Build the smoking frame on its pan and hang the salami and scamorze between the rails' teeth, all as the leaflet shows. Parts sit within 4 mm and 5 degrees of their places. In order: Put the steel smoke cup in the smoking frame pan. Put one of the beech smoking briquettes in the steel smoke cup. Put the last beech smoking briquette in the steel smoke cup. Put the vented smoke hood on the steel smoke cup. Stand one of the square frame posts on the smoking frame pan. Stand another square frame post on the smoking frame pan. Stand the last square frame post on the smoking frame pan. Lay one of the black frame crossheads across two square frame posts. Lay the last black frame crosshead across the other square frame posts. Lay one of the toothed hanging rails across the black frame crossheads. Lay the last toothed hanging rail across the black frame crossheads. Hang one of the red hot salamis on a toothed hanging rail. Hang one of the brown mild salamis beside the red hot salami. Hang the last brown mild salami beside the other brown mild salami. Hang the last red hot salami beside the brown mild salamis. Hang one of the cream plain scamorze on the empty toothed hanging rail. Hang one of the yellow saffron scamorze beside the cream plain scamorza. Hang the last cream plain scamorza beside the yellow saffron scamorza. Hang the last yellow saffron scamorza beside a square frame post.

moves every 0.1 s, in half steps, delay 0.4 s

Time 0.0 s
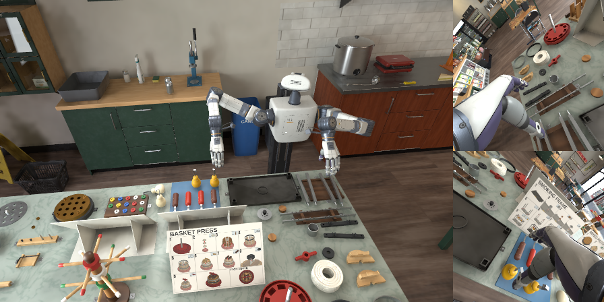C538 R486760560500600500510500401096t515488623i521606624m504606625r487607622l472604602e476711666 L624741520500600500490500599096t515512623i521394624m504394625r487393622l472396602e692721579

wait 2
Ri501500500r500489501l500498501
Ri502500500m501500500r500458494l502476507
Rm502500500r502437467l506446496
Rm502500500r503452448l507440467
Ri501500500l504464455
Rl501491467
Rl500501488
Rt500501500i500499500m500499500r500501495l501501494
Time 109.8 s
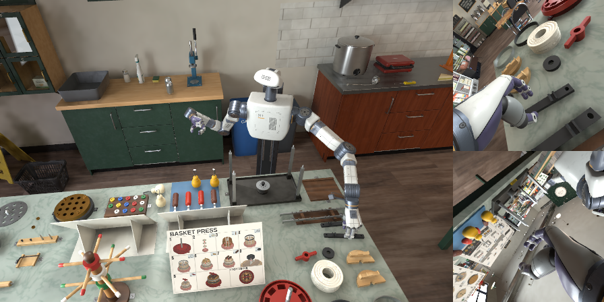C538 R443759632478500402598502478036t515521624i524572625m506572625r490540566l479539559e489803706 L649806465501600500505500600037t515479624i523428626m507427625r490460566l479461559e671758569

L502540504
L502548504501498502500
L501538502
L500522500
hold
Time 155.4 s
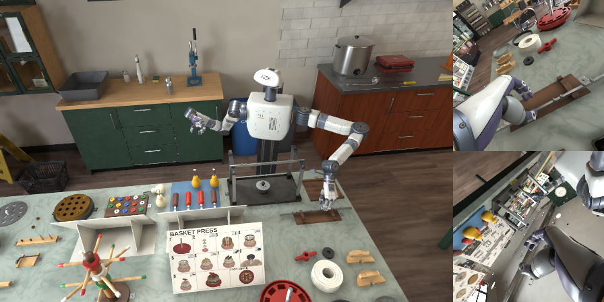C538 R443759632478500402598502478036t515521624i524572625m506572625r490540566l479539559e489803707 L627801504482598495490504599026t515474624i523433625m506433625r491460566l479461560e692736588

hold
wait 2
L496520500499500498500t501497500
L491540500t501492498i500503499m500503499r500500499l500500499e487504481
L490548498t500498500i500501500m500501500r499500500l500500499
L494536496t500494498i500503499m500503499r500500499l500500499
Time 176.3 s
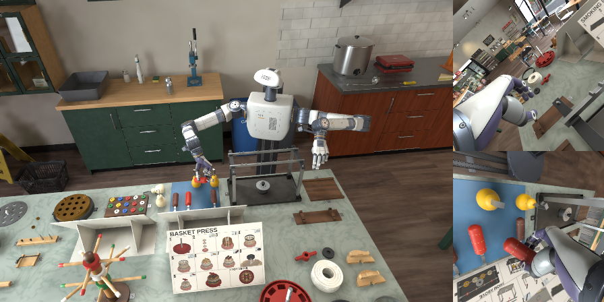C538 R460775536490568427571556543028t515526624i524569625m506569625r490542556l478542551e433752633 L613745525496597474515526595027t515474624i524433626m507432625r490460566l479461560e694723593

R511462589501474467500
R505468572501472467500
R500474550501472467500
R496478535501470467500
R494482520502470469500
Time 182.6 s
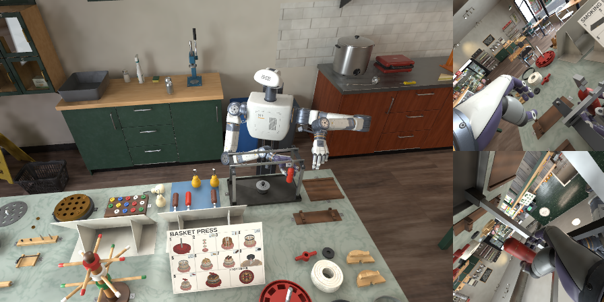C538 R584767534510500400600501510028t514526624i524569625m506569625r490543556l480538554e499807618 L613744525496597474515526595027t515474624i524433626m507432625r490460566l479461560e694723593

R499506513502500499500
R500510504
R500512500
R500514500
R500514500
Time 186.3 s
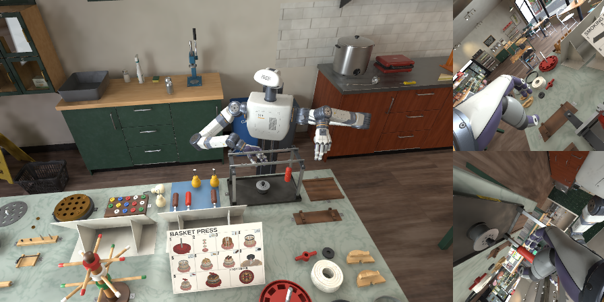C538 R545775564547529417580527554050t515514624i524579625m506579625r490540566l479539560e446782633 L613727525496597474515526595050t515486625i524421626m507420625r490460566l479461560e691717590

R424488571533498496500
R409474557527492497500
R397460539516486497500
R392454523509480496500e476428545
R391448511503476497500e488460518
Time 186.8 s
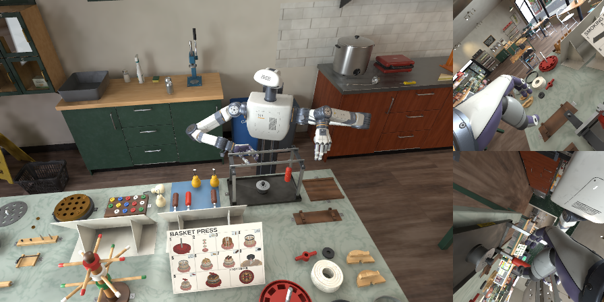C538 R533778579560534428575505566050t515514624i524579625m506579625r490540566l479539560e437776654 L613727525496597474515526595050t515486625i524421626m507420625r490460566l479461560e691717590

R390444503498474496500e503510497
R392444497494472496500e516554471
R392444493491472495500e518558453
R391446491490472493500e511534441
R395452489490474493500e503508442
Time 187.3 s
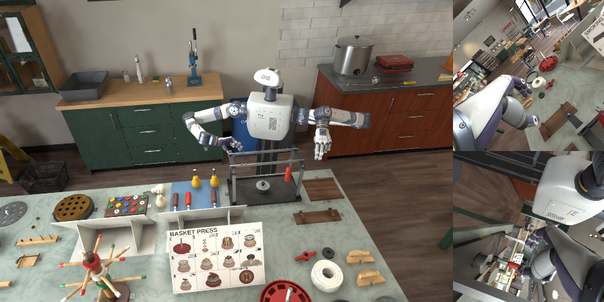C538 R508767587571539441565497576050t515514624i524579625m506579625r490540566l479539560e430759669 L613727525496596474515526595050t515486625i524421626m507420625r490460566l479461560e691717590

R404468485489482494500
R419486481488494492500
R460514474490514493500
R492530466495530493500
R500524454498538496500e511528521
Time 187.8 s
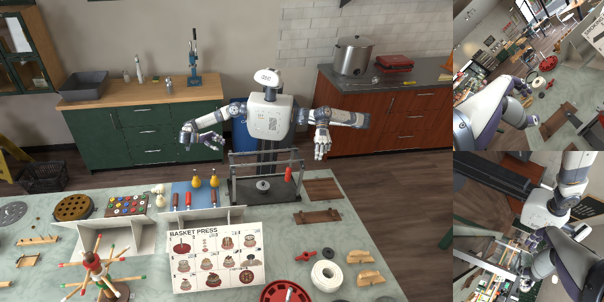C538 R483754586584530455547500588050t515514624i524579625m506579625r490540566l479539560e432767659 L613727525496597474515526595050t515486625i524421626m507420625r490460566l479461560e691717590

R483502442499542498500e512526501
R463482427497542499500e506510484
R449472420498542501500
R440464424497542499500
R438462433497542499500
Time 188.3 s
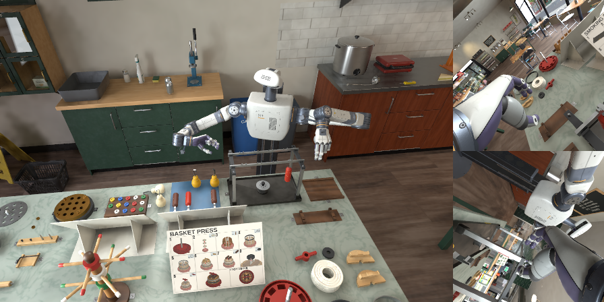C538 R475756577577523440561502579050t515514624i524579625m506579625r490540566l479539560e434771659 L613727525496597474515526595050t515486625i524421626m507420625r490460566l479461560e691717590

R435464448495542498500
R435470467492542497500e492488526
R436480493489542494500e495496554
R438486518486540493500e503510571
R442494543483536492500e523544568
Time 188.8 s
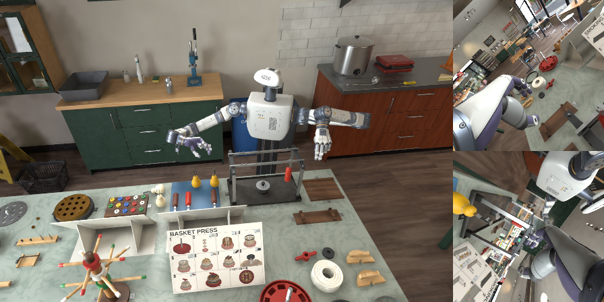C538 R461749559552521417585503553050t515514624i524579625m506579625r490540566l479539560e434770654 L613727525496597474515526595050t515486625i524421626m507420625r490460566l479461560e691717590

R445500559483534492500e539568564
R452506560483528492500e544568555
R463506549486522493500
R480502529492512497500
hold
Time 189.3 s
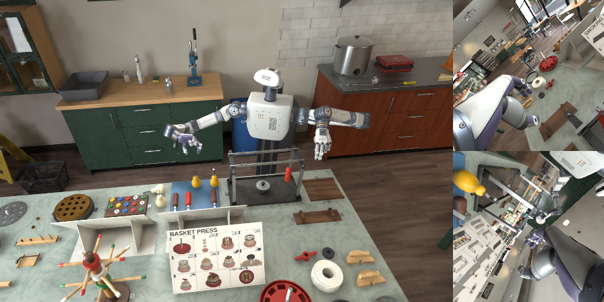C538 R445744560523509403597502523050t515514624i524579625m506579625r490540566l479539560e435772665 L613727525496597474515526595050t515486625i524421626m507420625r490460566l479461560e691717590

hold
hold
hold
hold
B500498502
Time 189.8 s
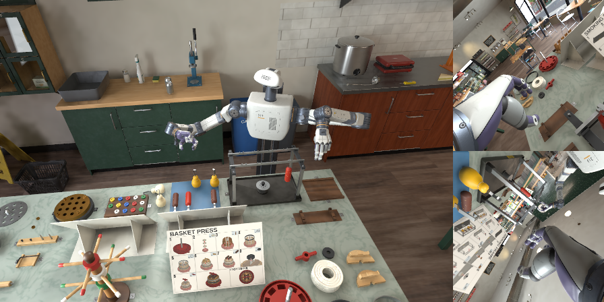C538 R438745569510501400600500510050t515514624i524579625m506579625r490540566l479539560e442783674 L613727525496597474515526595050t515486625i524421626m507420625r490460566l479461560e691717590

B502493506
B505488511
B506483515
R495504498 B507478519
B509473523
B510467528
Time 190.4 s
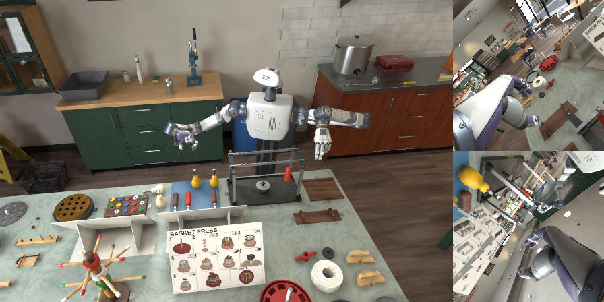C538 R438745567511501401599500511050t515514624i524579625m506579625r490540566l479539560e440783673 L613727526496596474514526595050t515486625i524421626m507420625r490460566l479461560e690717591

B511462532
B512458535
B511453538
B511448542
B510444544
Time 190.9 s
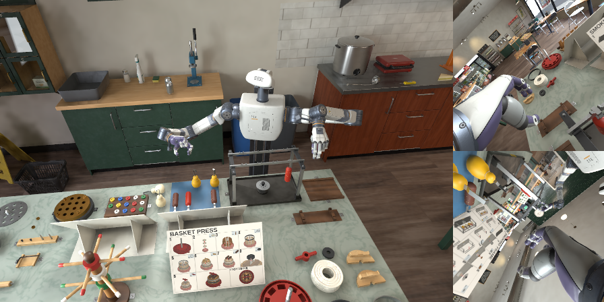C538 R432745555519501402598500519050t515514624i524579625m506579625r490540566l479539560e427783662 L610727528498597474506526596050t515486625i524421626m507420625r490460566l479461560e683717599

B509440547
B508435550
B505433551
B503429552
B500427554
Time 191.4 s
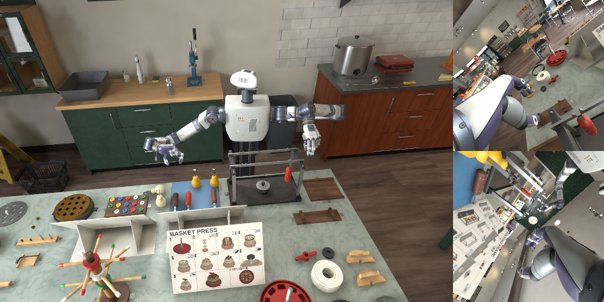C538 R422745535534501406594500534050t515514624i524579625m506579625r490540566l479539560e403782640 L602727535502597474492526596050t515486625i524421626m507420625r490460566l479461560e664717615

B497425555
B495424556
B492425555
B488426555
B485427555
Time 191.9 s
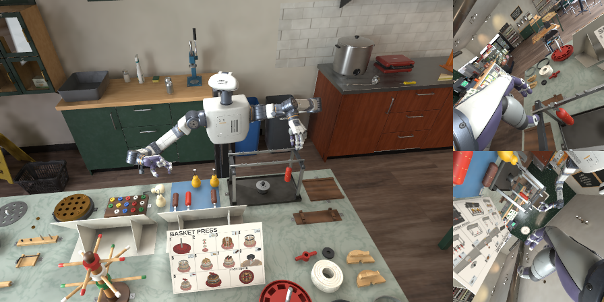C538 R411745514552501414586500552050t515514624i524579625m506579625r490540566l479539560e372782613 L588727548507597475473526593050t515486625i524421626m507420625r490460566l479461560e634717638

B482428555
B480432553
B479436551
B477439549
B476444546
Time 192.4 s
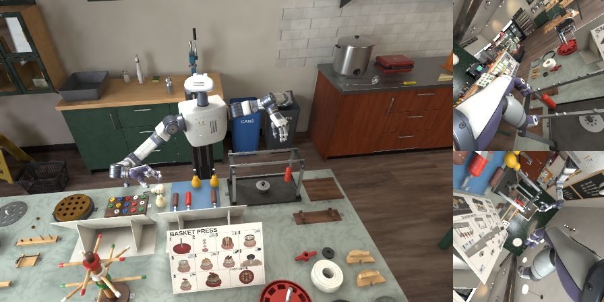C538 R402745496568501427573500568050t515514624i524579625m506579625r490540566l479539560e344782585 L568727567512596477455526585050t515486625i524421626m507420625r490460566l479461560e595717663

B476447545
B476452542
B476457538
B477462535
B479467532
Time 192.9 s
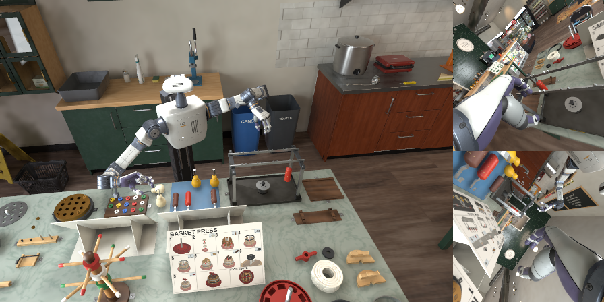C538 R396745487580501440560500580050t515514624i524579625m506579625r490540566l479539560e323782562 L546727586516596479440526576050t515486625i524421626m507420625r490460566l479461560e555717686

B482472527
B484476523
B486480520
B489485516
B492490511
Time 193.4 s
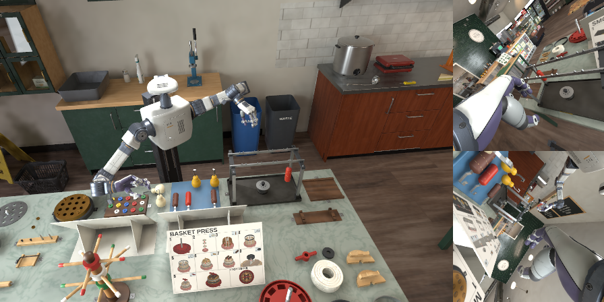C538 R394745484587501451549499587050t515514624i524579625m506579625r490540566l479539560e310783547 L529727602519596482431526567050t515486625i524421626m507420625r490460566l479461560e523717702

B495494506
hold
hold
hold
hold
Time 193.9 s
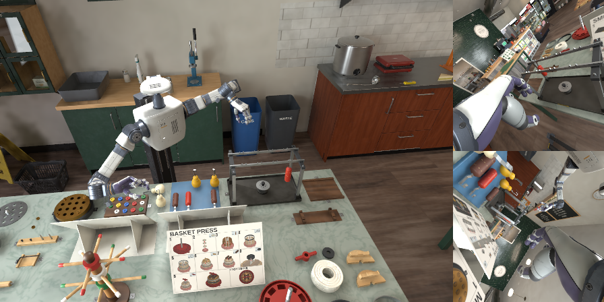C538 R393745483590501457543499590050t515514624i524579625m506579625r490540566l479539560e306783541 L521727609520596483427526563050t515486625i524421626m507420625r490460566l479461560e508717709

hold
hold
R500500500
hold
hold
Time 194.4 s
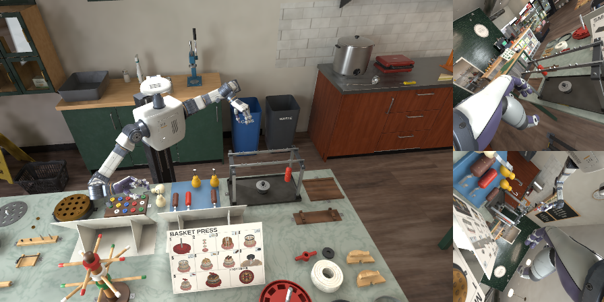C538 R393745483590501457543500590050t515514624i524579625m506579625r490540566l479539560e305783540 L521727609520597483427526563050t515486625i524421626m507420625r490460566l479461560e507717710

L480504478494506507500
L461512456488510512500
L439522435488510516500
L430530430491506515500
L422538427495500513500e519472433
L422544432500494511500e517464420
L417550436507488510500
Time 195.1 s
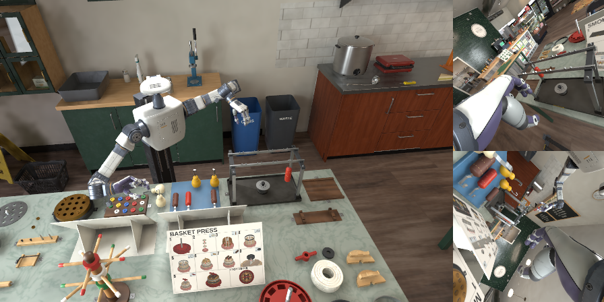C538 R393745483590501457543500590050t515514624i524579625m506579625r490540566l479539560e305783540 L518728605516597479428526564050t515486625i524421626m507420625r490460566l479461560e507717708

L419554440510484507500
L421558441511482506500
L423562440513480505500e494466361
L428566435515476504500e483470352
L437570431513474505500e474484352
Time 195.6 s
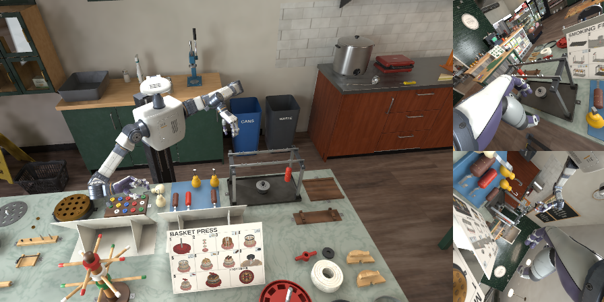C538 R393745483590501457543500590050t515514624i524579625m506579625r490540566l479539560e305782540 L499737589506597477424519562050t515486625i524421626m507420625r490460566l479461560e512710690

L449574428511472504500e468502357
L461578425511470504500e463516366
L471580423509468505500e461530377
L479580422506468504500e456540386
L490580422503468503500e458548400
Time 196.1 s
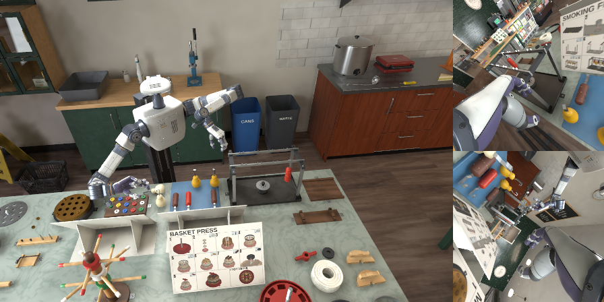C538 R393745483590501457543499590050t515514624i524579625m506579625r490540566l479539560e305783541 L481753574505599488413510549050t515486625i524421626m507420625r490460566l479461560e510703656

L498582420503466503500e455552408
L502582420503466503500e451558414
L504582420502466504500e448562420
L504582420502468504500
L504578424501470502500e442582434
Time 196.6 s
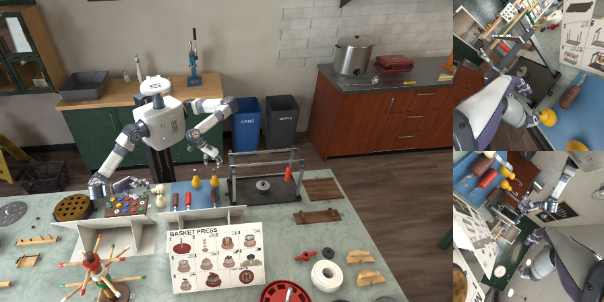C538 R393745483590501457543499590050t515514624i524579625m506579625r490540566l479539560e305783540 L474772555503600496403504525050t515486625i524421626m507420625r490460566l479461560e500711627

L504570444501478502500e455586452
Re499504498 L503560468498486501500e474576474
L503536488498494501500e489546490
hold
hold
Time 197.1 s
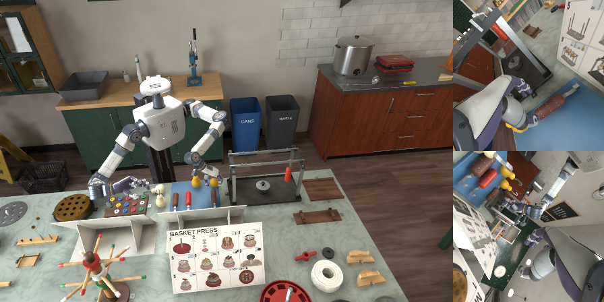C538 R393745483590501457543499590050t515514624i524579625m506579625r490540566l479539560e305782540 L475792536501600500400501497050t515486625i524421626m507420625r490460566l479461560e487727607

L500500500
hold
hold
hold
L500518500e497522497
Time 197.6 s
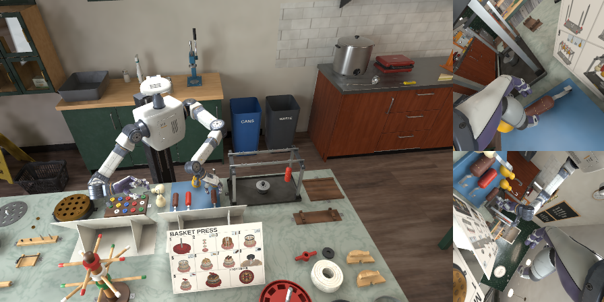C538 R393745483590501457543500590050t515514624i524579625m506579625r490540566l479539560e305783540 L475800532500600500400500490050t515486625i524421626m507420625r490460566l479461560e483737604

L499538498500498500500e496544500
L500546500e496550502
L500538500e496542502
L500528500e496530502
L500524500e496524500
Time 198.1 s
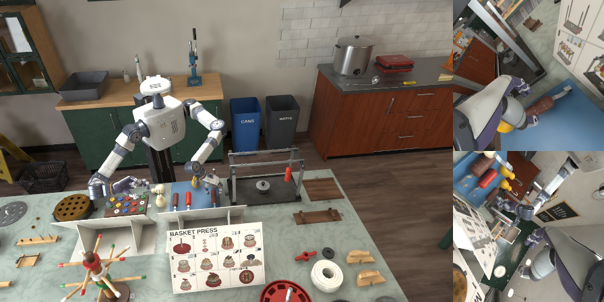C538 R393745483590501457543500590050t515514624i524579625m506579625r490540566l479539560e305782541 L475801532500600500400500491050t515486625i524421626m507420625r490460566l479461560e483738604

L500518500e496520500
hold
hold
hold
hold
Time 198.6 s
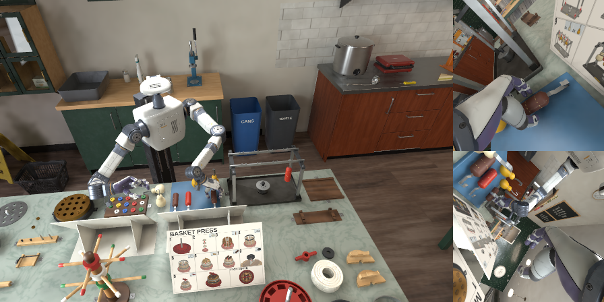C538 R393745483590501457543500590050t515514624i524579625m506579625r490540566l479539560e305783540 L475810532500600500401500490050t515486625i524421626m507420625r490460566l479461560e482747604

Lt500487500i500512500m500512500
hold
Lt500487500i500513500m500512500
Lt500501500i500502500m500502500
Lt501491497i499505498m499503498r500500499l500500499
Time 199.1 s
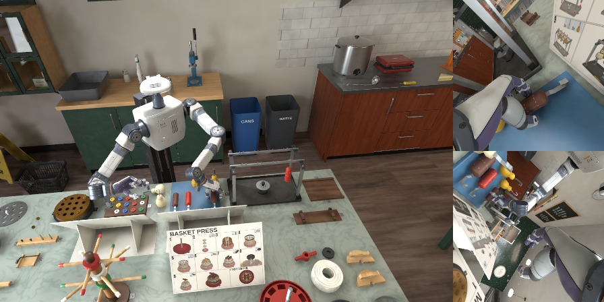C538 R393745483590501457543499590050t515514624i524579625m506579625r490540566l479539560e305782541 L475811532500600500401500490049t515485625i524421626m507421625r490460566l479461560e482749604

Lt502480494i498509497m499507497r500500497l501500497
Lt503472491i498513496m499511496
Lt503475492r500500497l501499497
Lt502475492i499514496m500512496r500500497l501500497
Lr500500497l500500498
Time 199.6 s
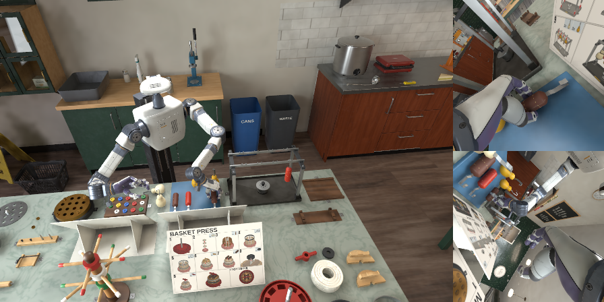C538 R393745483590501457543499590050t515514624i524579625m506579625r490540566l479539560e305782541 L475811532500600500401500490030t515476624i524431626m506431625r490460565l479461559e482749604

Lr500500497l500500498
hold
Lt503475492r500499497l500499498
hold
L498482501
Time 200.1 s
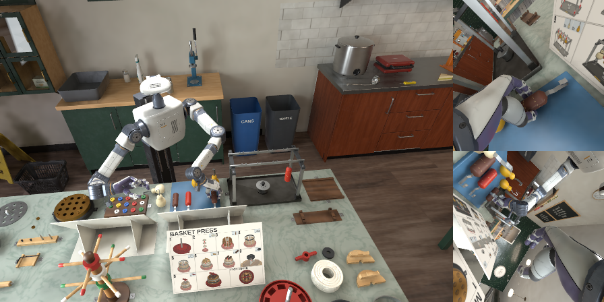C538 R393745483590501457543499590050t515514624i524579625m506579625r490540566l479539560e305782541 L475811532500600500401500490028t515475624i524432625m507431625r491460560l479461555e482749604

L498454501r499499499l500499499
L499428503495504502500
L498416505488510507500
L495418509481516513500r500499499l500499499e553462540
L494426511475520518500e558464549
L492432512471524519500e560478557
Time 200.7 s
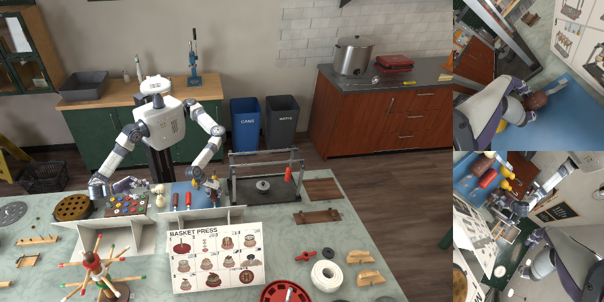C538 R393745483590501457543499590050t515514624i524579625m506579625r490540566l479539560e305782541 L475807532500600500401500490028t515475624i524432625m507431625r490459557l479460552e482747605

L492432512471524519500e559488564
L493436514470522517500e551496561
L494442516469520518500e547500562
L493450518468520521500e548504570
L494456522468518521500e546512574
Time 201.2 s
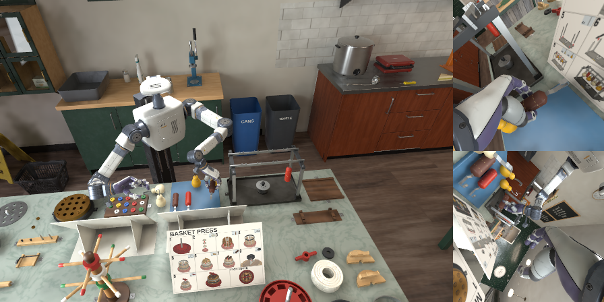C538 R393745483590501457543499590050t515514624i524579625m506579625r490540566l479539560e305783540 L473788533489598484401489504028t515475624i524432625m507431625r490458556l478458551e494739614

L495468519472512517500
L499482512
L499494503495502504500
hold
hold
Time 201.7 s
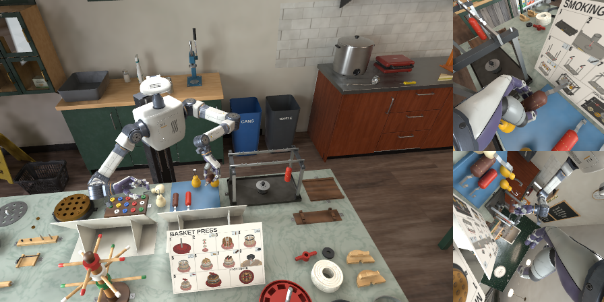C538 R393745483590501457543499590050t515514624i524579625m506579625r490540566l479539560e305783540 L471774536469588463406478526028t515475624i524432625m507431625r490458556l478458551e506739630

L499490512488504507500
L497480523474508516500
L498476531466508522500
L499480533464506522500
L497486532465506524500
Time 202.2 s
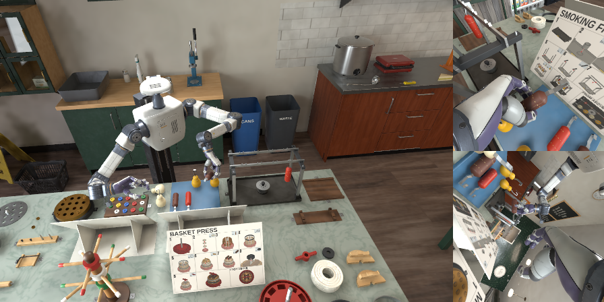C538 R393745483590501457543499590050t515514624i524579625m506579625r490540566l479539560e305783540 L470772537465584458408476530028t515475624i524432625m507431625r490458556l478458551e508741634

L497490532465504524500
L497492534465504524500e507546585
L498494536465502524500t504475492i498514496r500499500e502544584
L501496537465502524500e498542584
L499498538465502524500
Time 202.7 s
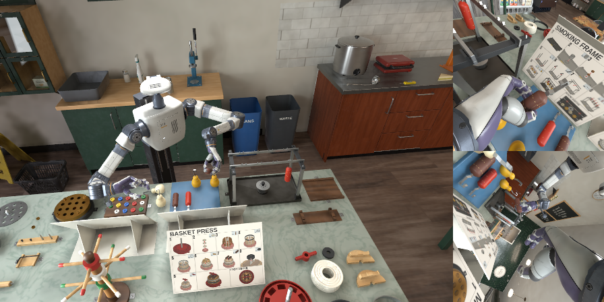C538 R393745483590501457543500590050t515514624i524579625m506579625r490540566l479539560e305783540 L469767543450564441414471541028t514475624i524432625m507431625r490458556l478458551e513750651

L500500539463502521500
L501500543463502521500
L506502550462504517500
L512502556460504513500
L521506567460504504500
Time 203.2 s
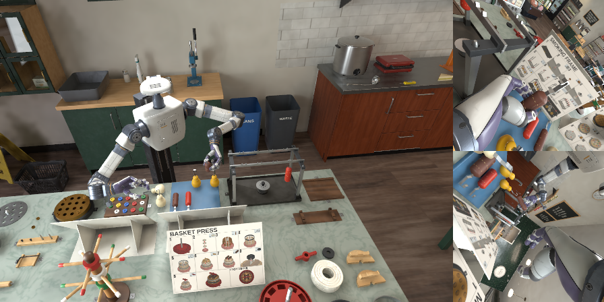C538 R393745483590501457543499590050t515514624i524579625m506579625r490540566l479539560e305783540 L468764551439533428421468552028t515475624i524432625m507431625r490457556l478458551e513761671

L532506578462506493500
L548510584469506479500
L563516584475504472500
L581520569480504478500
L599526552482506488500
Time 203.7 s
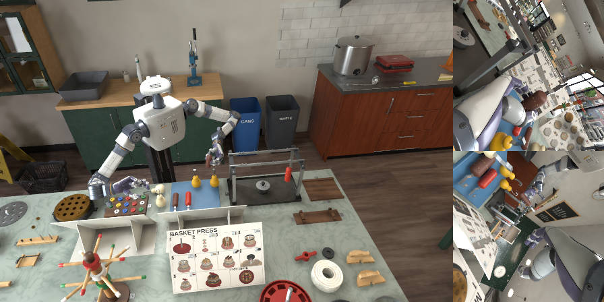C538 R393745483590501457543499590050t515514624i524579625m506579625r490540566l479539560e305783540 L470763563435501424426478564028t515475624i524432625m507431625r490457556l478458551e506772693

L611528530487504499500
L618530514491500504500e504500494
L618528505494494507500
L616526501498490505500
L616524500500488504500
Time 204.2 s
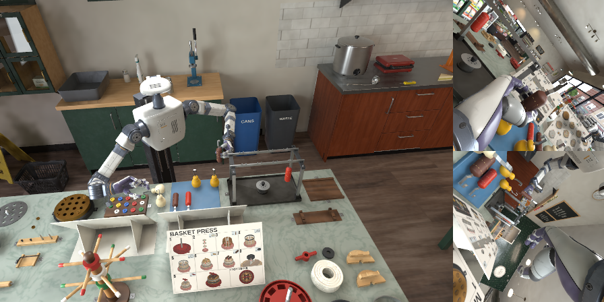C538 R393745483590501457543500590050t515514624i524579625m506579625r490540566l479539560e305783540 L487767582431497428428504569028t515475624i524432625m507432625r490457556l478458551e498769714

L617524499502486504500
L617526499503484503500
L617526497503482503500
L616524495503480503500
L614524491505476502500
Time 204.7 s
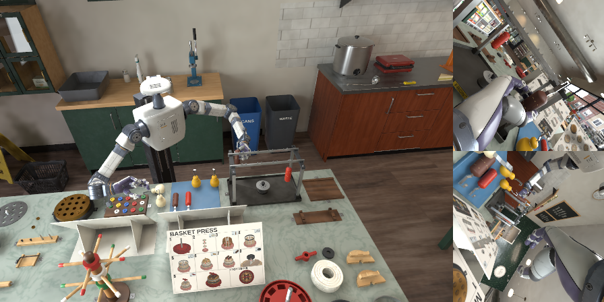C538 R393745483590501457543499590050t515514624i524579625m506579625r490540566l479539560e305783540 L515774584435491425424504565028t515475624i524432625m507432625r490457556l478458551e500769711

L609522485506470504500
L601520475506464504500
L573514468506462504500
L543506459508458503500
L507500451508458503500
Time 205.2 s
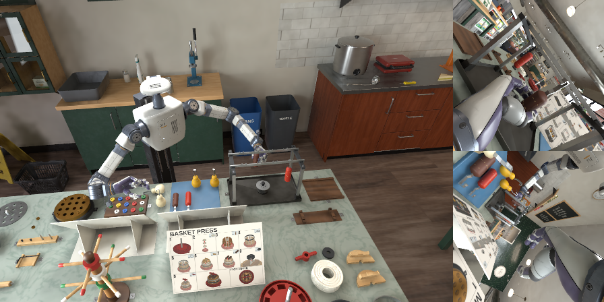C538 R393745483590501457543500590050t515514624i524579625m506579625r490540566l479539560e305783540 L544780582447492416415501553028t515475624i524432625m507432625r490457556l478458551e504771701

L485494441508456503500
L479492428505458502500
L484492413504462500500e449588400
L492494403504470498500e457564381
L501492399503478497500
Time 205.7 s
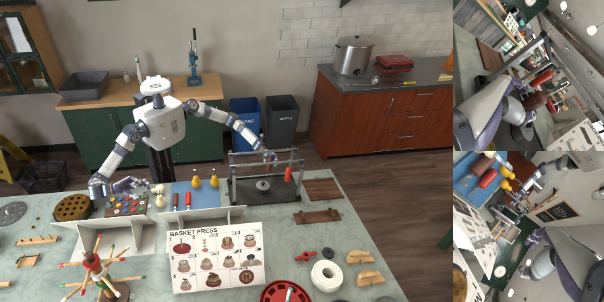C538 R393745483590501457543500590050t515514624i524579625m506579625r490540566l479539560e305783540 L561783574476496403403496525028t515475624i524432625m507432625r490457556l478458551e503778693

L508496403501484497500
L513498409500490496500
L510498419500494496500
L509494431500494496500
L508490448
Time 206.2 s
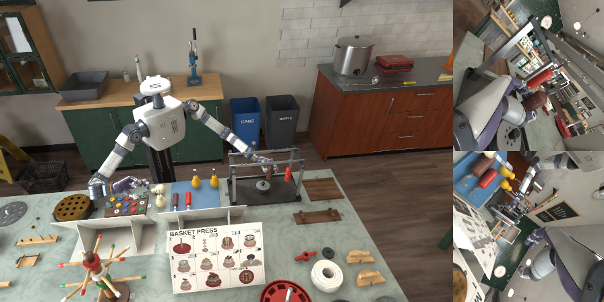C538 R393745483590501457543500590050t515514624i524579625m506579625r490540566l479539560e305782540 L560782553503500400400496497028t515475624i524432625m507432625r490457556l478458551e493795670

L505482463501496497500
L504476479
L500470489
L501468497e518486507
L500466500e520484511
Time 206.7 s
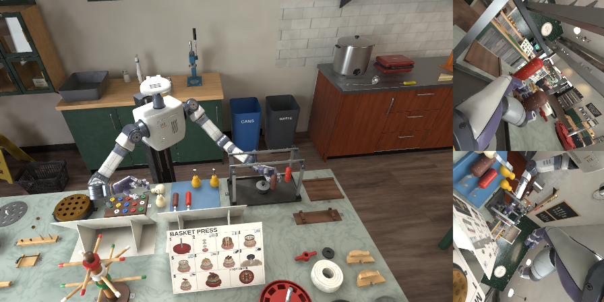C538 R393745483590501457543499590050t515514624i524579625m506579625r490540566l479539560e305783540 L563781534509500400400499491028t515475624i524432625m507432625r490457556l478458551e488794646

L501468502
L499468503
L499464503
L499466503
L501476502
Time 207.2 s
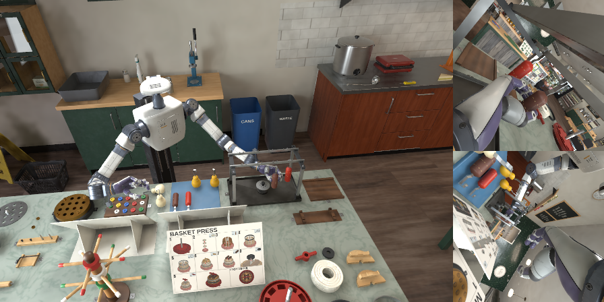C538 R393745483590501457543499590050t515514624i524579625m506579625r490540566l479539560e305783540 L563774531510500400400500490028t515475624i524432625m507432625r490457556l478458551e490791644

hold
hold
hold
Lt504475492m499513495l501502502
hold
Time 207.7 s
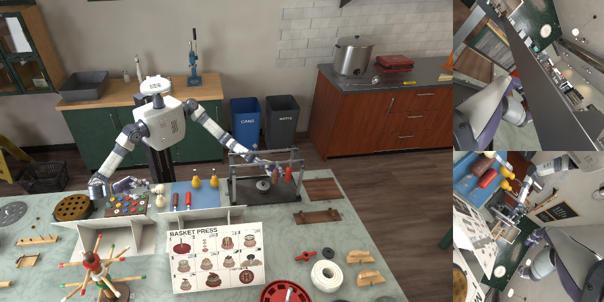C538 R393745483590501457543499590050t515514624i524579625m506579625r490540566l479539560e305783540 L563767532510500400400500490028t515475624i524432625m507432625r490457556l478458551e493788646

hold
Lm499512495l501502502
hold
Ll501501502
hold
hold
